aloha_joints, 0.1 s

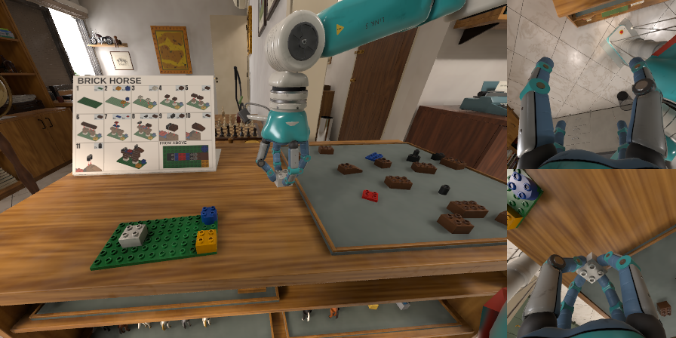R joints 75 72 -85 123 -96 73 0, 373 -281 922, 0 -1 -100, -38 -92 1, 25, tips 0 -18 122, 19 0 122, 0 20 122, -19 0 122. L joints 127 89 -80 108 -47 114 -35, 305 326 1307, 0 0 -100, 0 -100 0, 126, tips 0 73 123, 73 0 123, 0 -73 123, -73 0 123. Torso joints 477. Base. Head -35 28. Camera 151 -53 1099, 72 -51 -46, -58 -82 0
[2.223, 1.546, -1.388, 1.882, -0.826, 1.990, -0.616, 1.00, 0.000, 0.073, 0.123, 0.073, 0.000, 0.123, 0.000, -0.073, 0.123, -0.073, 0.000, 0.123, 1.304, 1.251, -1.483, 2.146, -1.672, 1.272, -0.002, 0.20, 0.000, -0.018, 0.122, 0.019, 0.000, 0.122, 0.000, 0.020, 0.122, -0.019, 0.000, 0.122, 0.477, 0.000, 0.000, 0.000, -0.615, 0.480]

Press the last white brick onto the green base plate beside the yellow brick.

[2.224, 1.546, -1.388, 1.882, -0.825, 1.990, -0.616, 1.00, 0.000, 0.073, 0.123, 0.073, 0.000, 0.123, 0.000, -0.073, 0.123, -0.073, 0.000, 0.123, 1.337, 1.078, -1.464, 2.072, -1.666, 1.317, 0.117, 0.08, 0.000, 0.009, 0.103, -0.019, 0.000, 0.091, 0.000, -0.019, 0.091, 0.019, 0.000, 0.091, 0.477, 0.000, 0.000, 0.000, -0.614, 0.481]
